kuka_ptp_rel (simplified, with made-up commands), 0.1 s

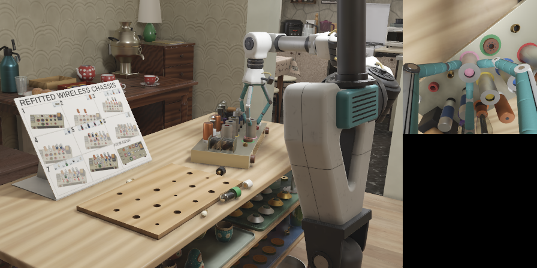R joints 119 58 -123 51 -73 86 119, 632 -554 108, 0 0 -100, 64 77 0, 32, tips 0 -23 198, 19 10 198, -20 11 198. Torso joints 254. Base. Camera -368 847 548, 64 -72 -28, -74 -67 3

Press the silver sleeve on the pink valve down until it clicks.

PTP_REL {A1 0.15, A2 0.09, A3 0.04, A4 0.18, A5 -0.12, A6 0.08, A7 0.10}
GRIP(16.8)
